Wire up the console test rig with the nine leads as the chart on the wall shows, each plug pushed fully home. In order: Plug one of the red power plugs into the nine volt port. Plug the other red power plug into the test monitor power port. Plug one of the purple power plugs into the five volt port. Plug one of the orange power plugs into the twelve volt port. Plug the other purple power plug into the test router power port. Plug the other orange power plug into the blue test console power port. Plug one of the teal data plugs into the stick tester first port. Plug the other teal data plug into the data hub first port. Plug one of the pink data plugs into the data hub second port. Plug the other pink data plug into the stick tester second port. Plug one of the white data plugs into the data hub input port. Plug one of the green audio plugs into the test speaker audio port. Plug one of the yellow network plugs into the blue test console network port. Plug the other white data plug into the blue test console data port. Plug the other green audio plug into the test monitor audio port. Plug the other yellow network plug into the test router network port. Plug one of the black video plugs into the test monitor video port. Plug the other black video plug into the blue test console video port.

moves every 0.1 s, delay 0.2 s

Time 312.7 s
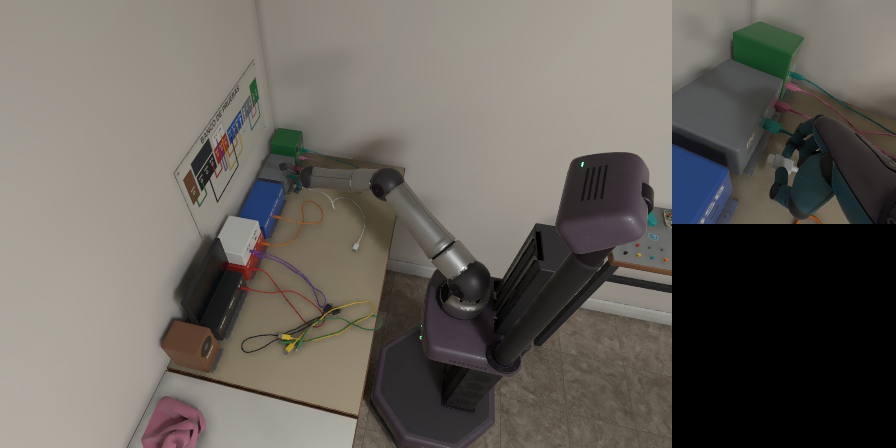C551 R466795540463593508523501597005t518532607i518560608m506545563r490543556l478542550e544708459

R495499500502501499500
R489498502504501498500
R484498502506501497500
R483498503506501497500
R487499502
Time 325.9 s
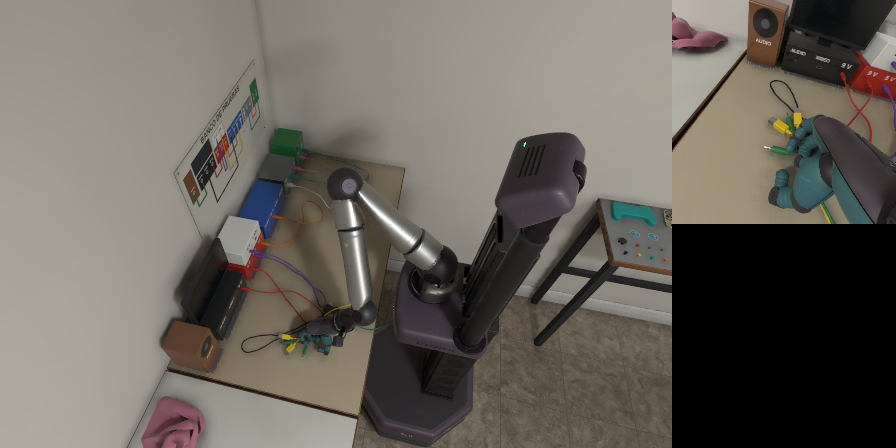C551 R489799371483593467409499542013t517529605i517571608m506543573r490540565l478539559e512689440

R496496510500492500500t501500500e516503528
R496496510500492500500t500503499i500495498r500500499e517500524
R496496510499492499500t502516493i503484492m500500497r500500497l501500498e518496520
R496496511499492499500t500504499i500496499m500500499r500500499l500500499
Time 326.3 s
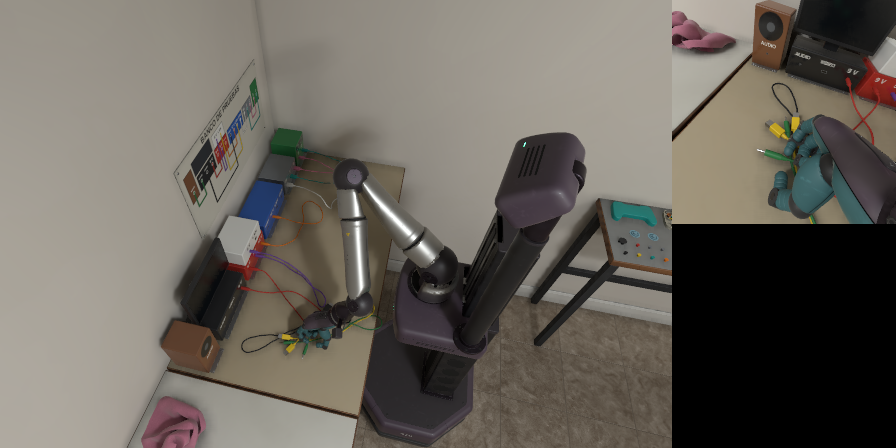C551 R487798375487593465405499532012t517528606i518565608m506543574r490540566l478539560e517690450

R496497510499493499500t500497502i499506503m500500501r500500501l500500501
R497498508500495500500l500500501
hold
hold
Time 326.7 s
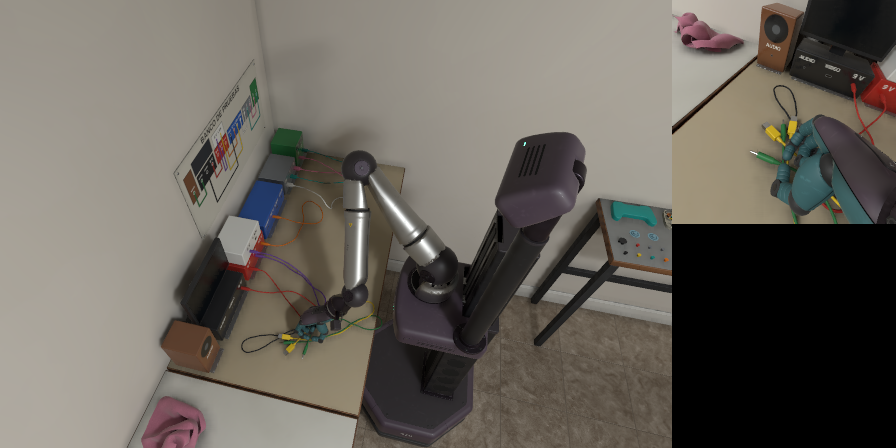C551 R486797378491593463403500524002t518534604i519559606m506543573r490540565l478539559e522689456

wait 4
R501499501
hold
hold
hold
R497505491500502501500
R493511483500505501500
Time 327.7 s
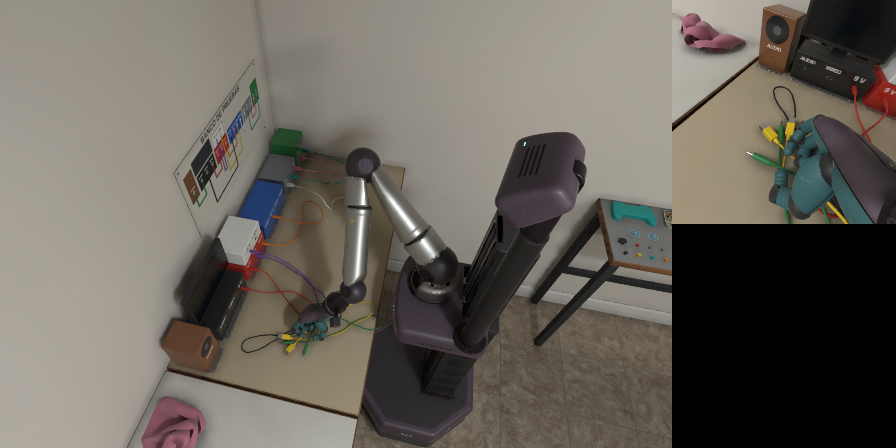C551 R485797379492593463402500522009t518530606i518564608m506543574r490540566l479539560e524688457

R492517480500505501500
R493518484501504501500
R498513490
R502507495500501501500
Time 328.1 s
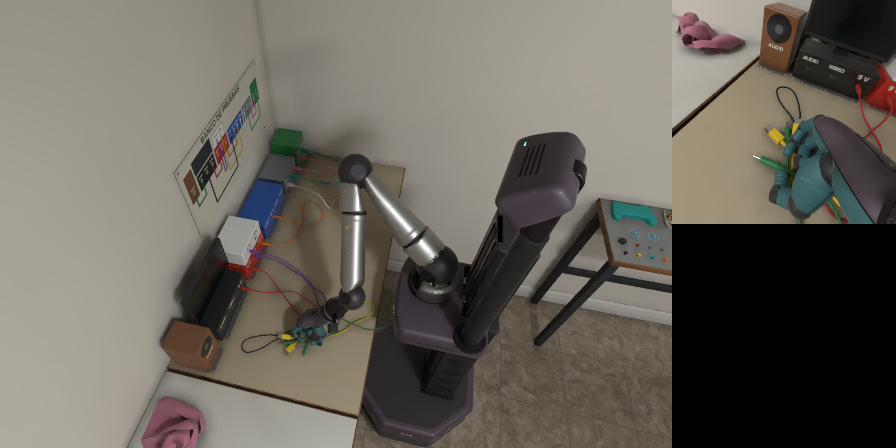C551 R483799375490593464403499525009t518530606i518564608m506543574r490540566l479539560e518693454

R504503498
R505502499
R504503499
R503504500
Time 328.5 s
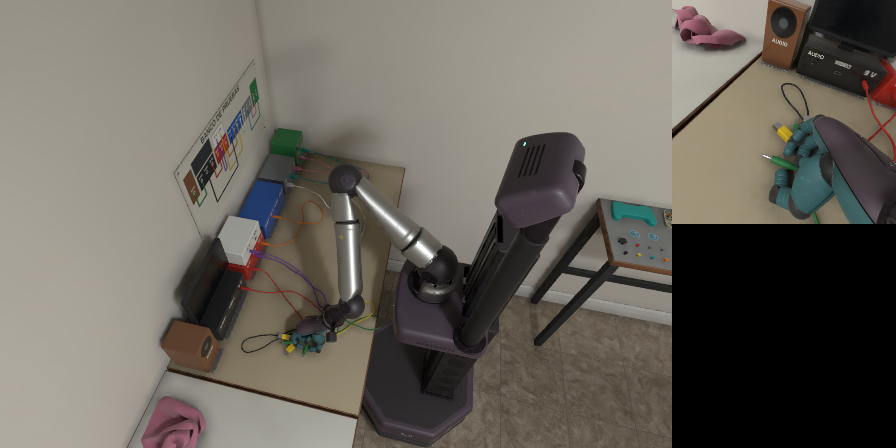C551 R483803373489593464404498527009t518530606i518564608m506543574r490540566l479539560e513698452

R502503500
hold
hold
hold
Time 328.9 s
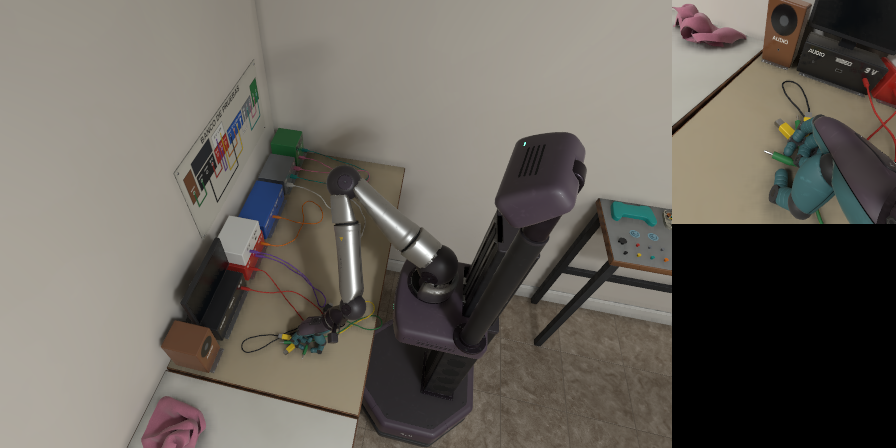C551 R483804373488593464404498527009t518530606i518564608m506543574r490540566l479539560e512699452

Rt500505500i500495500
hold
Ri501495500
Ri501495500
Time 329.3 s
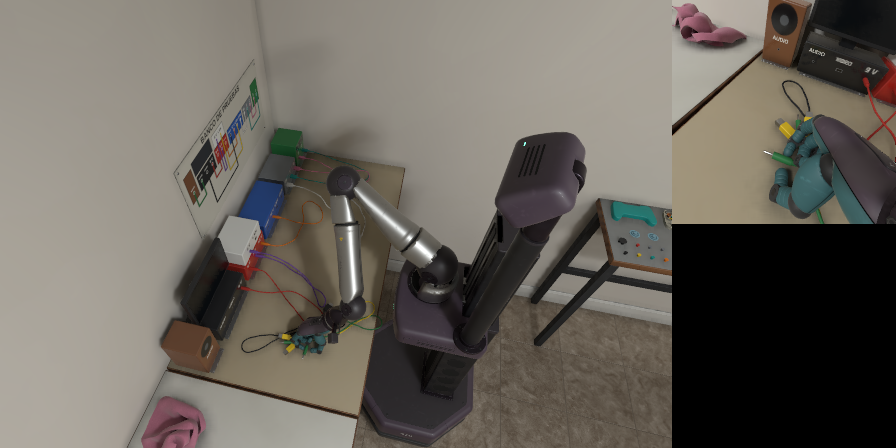C551 R483804373488593464404498527006t518532606i518562608m506543574r490540566l479539560e511699451

Ri501495500
Rt500497500i500495500
Rt500500499i500498499
R501500500t500504498i500496497m500500498r500500498l500500498
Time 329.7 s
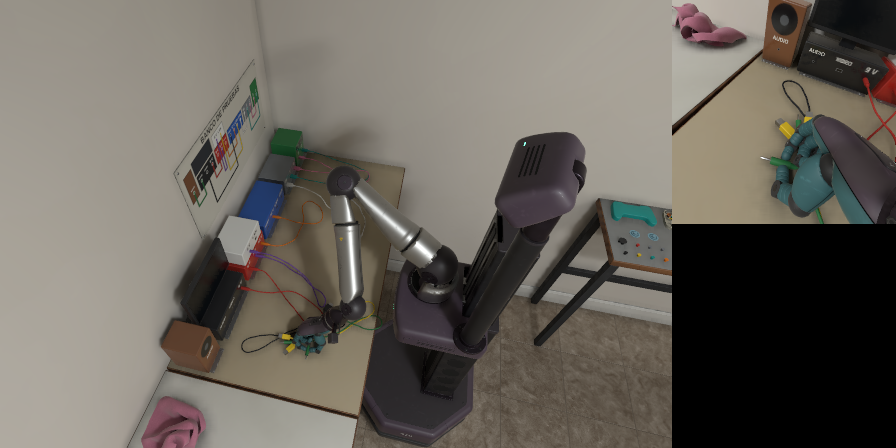C551 R483804373488593464404498527000t518535606i519556608m506543574r490540566l479539560e511699451

R501501500m500500497r500500497l501500497
Rm500500497r500500497
R501501501m500500497r500500497l501501497
R501501501m500500497r500500497
